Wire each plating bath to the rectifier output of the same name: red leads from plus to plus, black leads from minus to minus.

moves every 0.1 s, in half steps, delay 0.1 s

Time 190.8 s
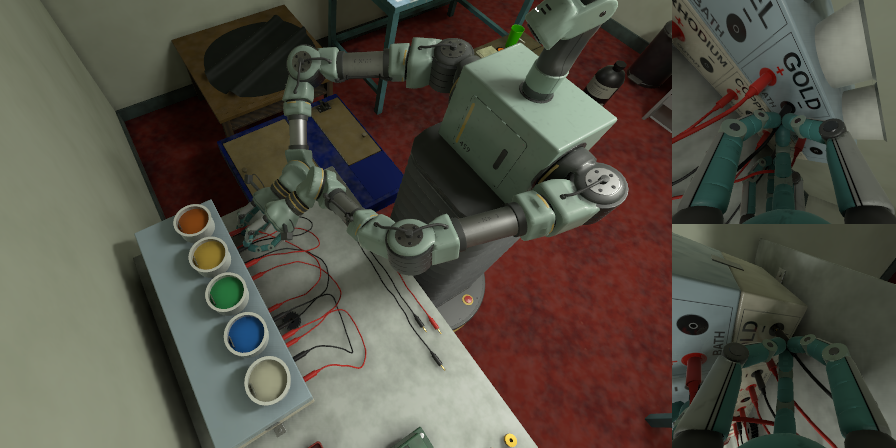C561 R439737377428550452550585514004t500494644i509508645m491508645e487666460 L451713355423549458457413477003t500506644i509493645m491493646e541668328

hold
hold
hold
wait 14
R477496488 L488502485
R492494495 L499502494
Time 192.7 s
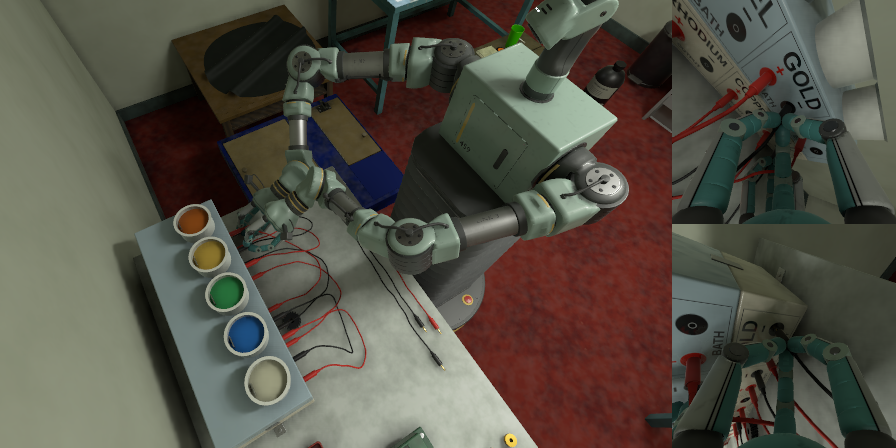C561 R439737377428550452550585514004t500494644i509508645m491508645e487666460 L451713355424549458457413477003t500506644i509493645m491493645e540668328

R502492500 L506502499t500503501i496504499m502503499
R508492503 L510500501t500508502i502500501m497499501
R506490503 L510498501t500510502i506497501m494496501
R504492500 L510498501t500508501i507496501m493496501
R500490498 L512496503i507496501m494496501
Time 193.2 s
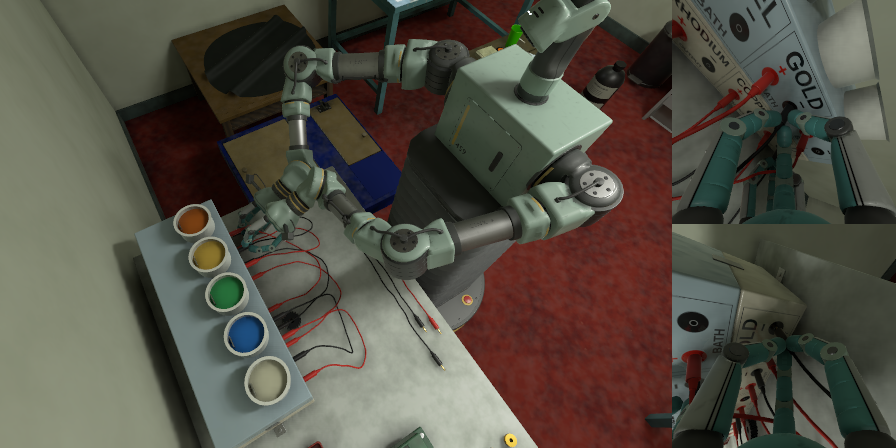C561 R440736378427549452549586513002t500494644i509506645m491506645e487666462 L451714354424548457458413477013t500515646i512493646m488493646e541669327

R494492495 L514492505i503498501m497498501
R491494493 Lm500499500
R485494490 Li499500500
R481494488 Lm501500500
R475492485
